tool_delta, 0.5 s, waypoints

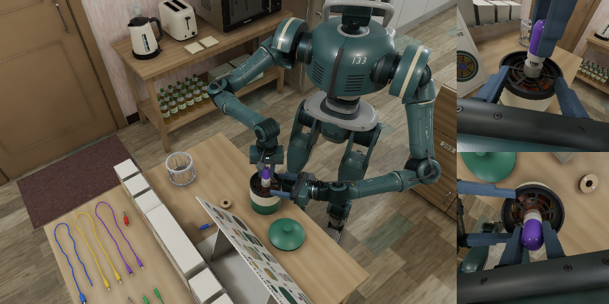R 71 966 784, 0 100 0, -100 0 7, 28. L 112 1006 764, -88 25 42, 43 0 90, 71. Base. Camera 1944, -5 73 68, 100 6 0

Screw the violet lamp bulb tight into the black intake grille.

R500500502499500625498 L494500500500498499501 B500500500
